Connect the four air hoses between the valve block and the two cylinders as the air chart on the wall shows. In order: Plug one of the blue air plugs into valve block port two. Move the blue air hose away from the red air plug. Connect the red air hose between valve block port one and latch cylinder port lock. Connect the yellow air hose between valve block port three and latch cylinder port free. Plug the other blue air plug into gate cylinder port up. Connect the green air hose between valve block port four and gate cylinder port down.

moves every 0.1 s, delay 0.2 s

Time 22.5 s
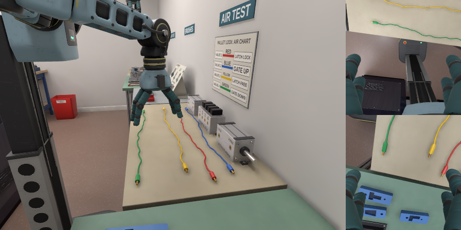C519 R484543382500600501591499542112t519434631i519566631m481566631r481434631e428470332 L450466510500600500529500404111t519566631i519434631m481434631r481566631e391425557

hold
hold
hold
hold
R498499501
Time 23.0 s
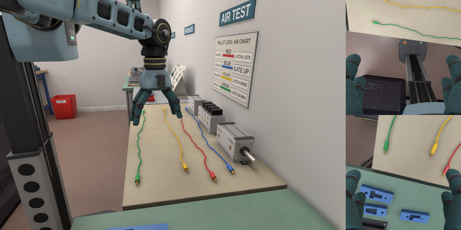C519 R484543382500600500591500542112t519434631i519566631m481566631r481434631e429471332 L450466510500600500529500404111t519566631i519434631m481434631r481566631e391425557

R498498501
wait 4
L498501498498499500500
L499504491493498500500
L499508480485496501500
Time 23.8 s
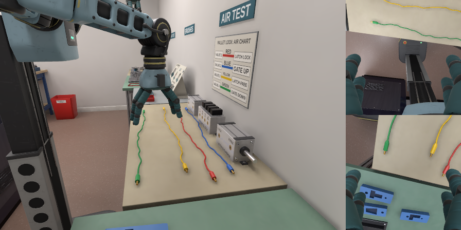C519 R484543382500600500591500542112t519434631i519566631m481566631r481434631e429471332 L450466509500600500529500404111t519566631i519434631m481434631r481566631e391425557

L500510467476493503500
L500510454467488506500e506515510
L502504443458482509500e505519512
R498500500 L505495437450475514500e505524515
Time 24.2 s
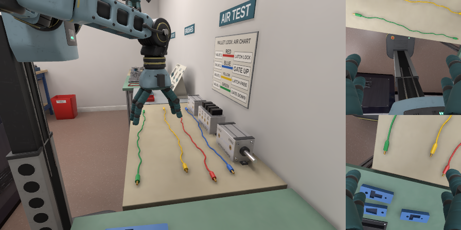C519 R484543382500600500591500542112t519434631i519566631m481566631r481434631e429471332 L450468501498598482534484407111t519566631i519434631m481434631r481566631e392427558

L510482436443468520500e504531518
L520468444438460528500e502535520
L535458460435452537500
L553455484433446547500
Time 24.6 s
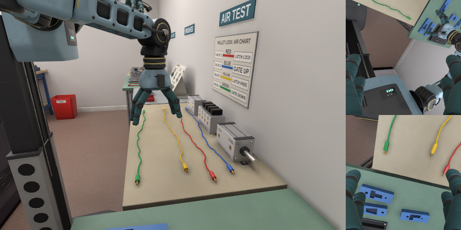C519 R484543382500600500591500542112t519434631i519566631m481566631r481434631e429470332 L453464476497566425569447450111t519566631i519434631m481434631r481566631e394437564

R499499501 L569465513432441556500
L581488543433438565500
L584523570435436573500
L574564589439436580500
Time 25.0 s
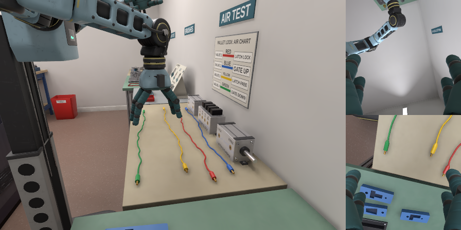C519 R484543382500600500591500542112t519434631i519566631m481566631r481434631e429470332 L475450475535507407594495535111t519566631i519434631m481434631r481566631e393450570

L551603597444436584500e479538512
L519631596453438583500e475534511
L485641590466441578500e475528508
L454635581480448571500e475521506
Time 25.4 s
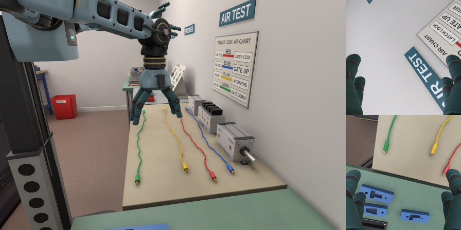C519 R484543382500600500591500542112t519434631i519566631m481566631r481434631e429470332 L497477505585517449513586549111t519566631i519434631m481434631r481566631e386463575

L431621569491455566500e476515504
L414603556497463562500e479511503
L405584543500469558500e482508502
L404564532501475552500e484506501
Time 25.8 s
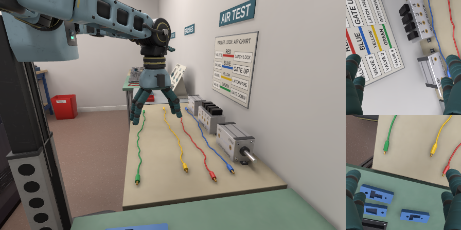C519 R484543382500600500591500542112t519434631i519566631m481566631r481434631e429470332 L479521531567573486429568517111t519566631i519434631m481434631r481566631e377469577

L410547523501480546500e488505500
L420532516501485539500
L435520510501489532500
L452511506501493524500
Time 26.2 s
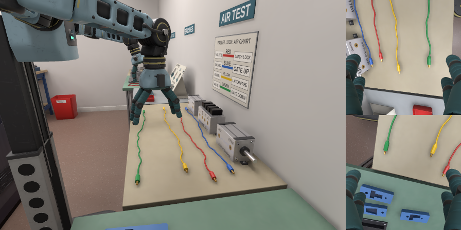C519 R484543382500600500591500542112t519434631i519566631m481566631r481434631e429471332 L449540541522598498403522495111t519566631i519434631m481434631r481566631e370471577

L470506504501495515500
L484502502
hold
L497500500500500502500
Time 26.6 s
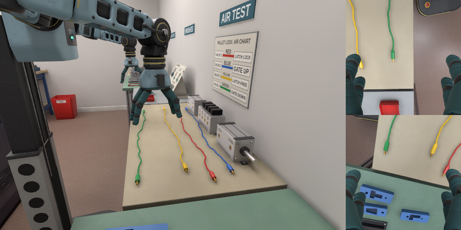C519 R484543382500600500591500542112t519434631i519566631m481566631r481434631e429471332 L436543543502600500401502489111t519566631i519434631m481434631r481566631e369472577

hold
hold
hold
hold
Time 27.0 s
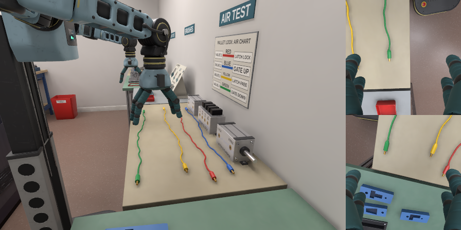C519 R484543382500600500591500542112t519434631i519566631m481566631r481434631e429471332 L436543543500600500401500489111t519566631i519434631m481434631r481566631e369472577

hold
L498499500
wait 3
B501500500
B507502498
B517505494
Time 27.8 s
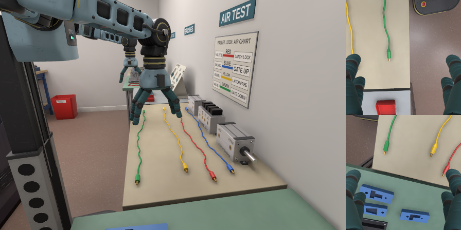C519 R484543382500600500591500542112t519434631i519566631m481566631r481434631e429471332 L435543543500600500401500489111t519566631i519434631m481434631r481566631e369472577

B527508491
B536510489
B543512486
B548513484
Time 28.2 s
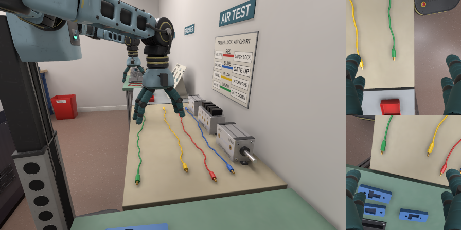C519 R489542384500600500592500540112t519434631i519566631m481566631r481434631e436471337 L444542545500600500400500491111t519566631i519434631m481434631r481566631e382472583

B551514483
B552514483
B550514484
B546513485
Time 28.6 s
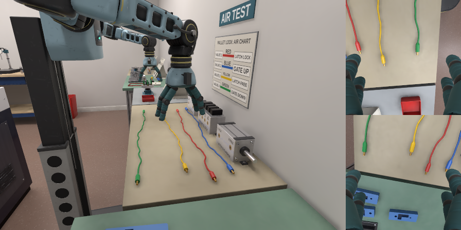C519 R506543391500600500593500536112t519434631i519566631m481566631r481434631e450471345 L469543554500600500400500496111t519566631i519434631m481434631r481566631e408472594

B541511487
B533509490
B523506493
B513504496
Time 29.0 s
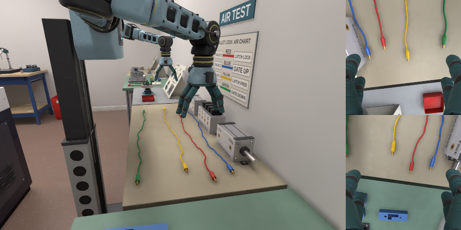C519 R521543396500600500595500532112t519434631i519566631m481566631r481434631e461470352 L491543560500600500400500500111t519566631i519434631m481434631r481566631e430472602

hold
hold
hold
hold
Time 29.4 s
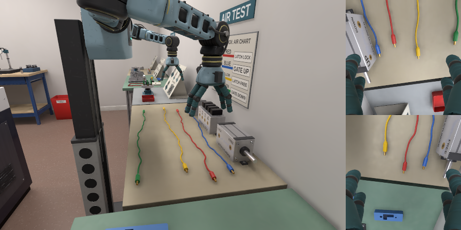C519 R524543397500600500595500531112t519434631i519566631m481566631r481434631e463470353 L496543562500600500400500501111t519566631i519434631m481434631r481566631e433471604

hold
hold
hold
hold
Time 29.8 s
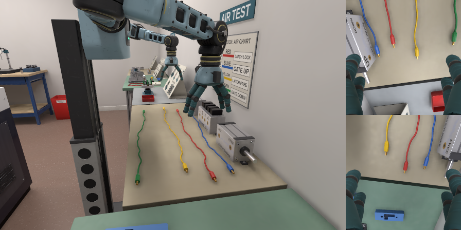C519 R524543397500600500595500531112t519434631i519566631m481566631r481434631e464471353 L496543561500600500400500501111t519566631i519434631m481434631r481566631e434472604

hold
hold
hold
hold
